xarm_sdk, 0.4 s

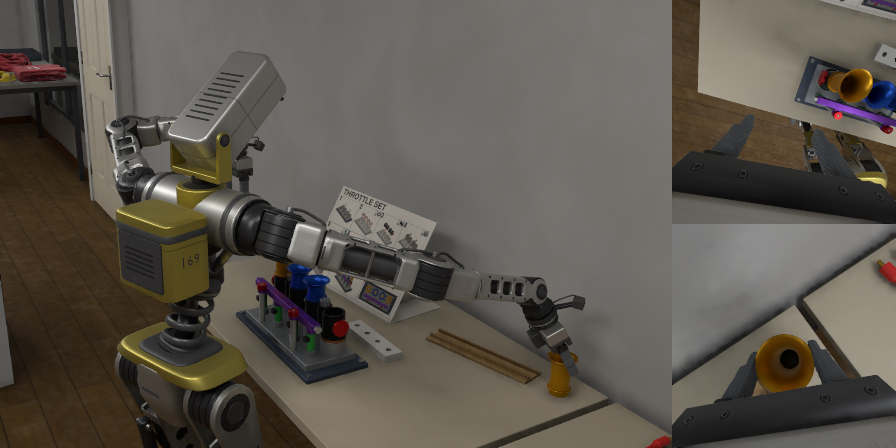R 558 -623 81, 37 -34 -86, -66 -75 1, 65. L 382 261 319, -1 -1 -100, -28 -96 1, 80. Base. Camera -974 -1186 931, 73 59 -33, 64 -77 2
right.set_servo_cartesian([558.0, -623.2, 80.5, 179.6, -30.3, -41.3])
right.set_gripper_position(501)
left.set_servo_cartesian([382.4, 260.9, 319.3, 179.6, 0.2, -16.4])
left.set_gripper_position(619)
base.move(0.0, 0.0, 0.0)

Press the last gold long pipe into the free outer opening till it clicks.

right.set_servo_cartesian([546.7, -596.5, 109.0, 179.5, -30.3, -30.4])
right.set_gripper_position(425)
